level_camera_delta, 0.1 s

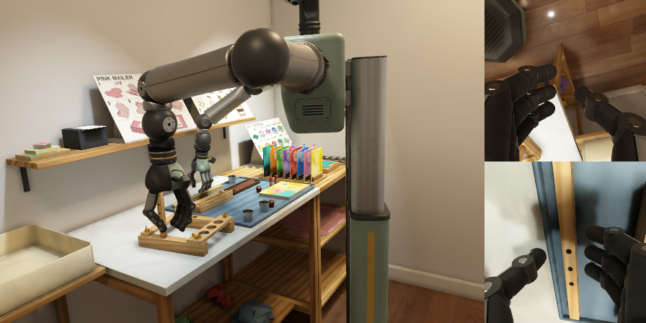R -234 497 1772, -18 98 12, 80 21 -56, 40, tips 0 -29 145, 23 28 147, 0 28 147, -23 28 147. L -186 324 851, 0 100 1, -82 0 -58, 18, tips 0 19 145, 23 -18 147, 0 -17 146, -23 -18 147. Base. Camera 560, -1 21 98, 100 6 0

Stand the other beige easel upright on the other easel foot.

R499510500500500500494t500504500i500496500m500495500r500497500 L500500500500500500501t500499500i500500500m500500500r500500500 B500500500
